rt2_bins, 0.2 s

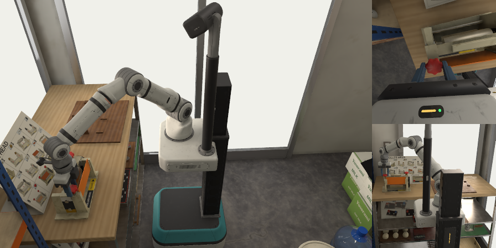R 506 458 164, 0 1 -100, -9 -100 -1, 42. Base. Camera 84 1231 1099, -4 -78 -62, -100 4 1

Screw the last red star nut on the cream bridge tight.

0 128 128 128 127 127 37 171 128 128 128
